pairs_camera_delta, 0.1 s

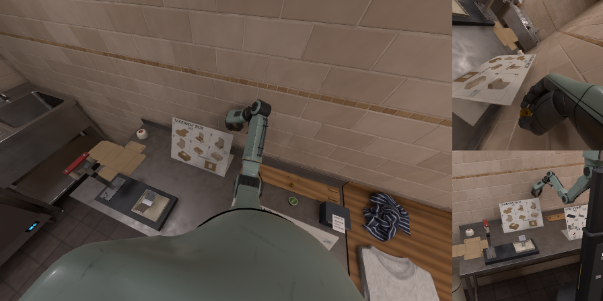R 49 -133 894, 8 31 95, -92 -35 19, 17, tips 19 35 149, 31 70 150, 8 73 150, -13 51 67. Base. Head 24 53. Camera 913, 0 -60 -80

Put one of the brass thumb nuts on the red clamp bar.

position x=-51 y=-17 z=-6 rotation rx=+1.0 ry=-0.3 rz=-0.4 grip=-15 thumb thumb_x=+1 thumb_y=+17 thumb_z=-5 index index_x=-2 index_y=-8 index_z=-3 middle middle_x=+0 middle_y=-6 middle_z=-3 ring ring_x=+0 ring_y=-1 ring_z=+1 | base forward=+0 left=+0 turn_left=+0.0
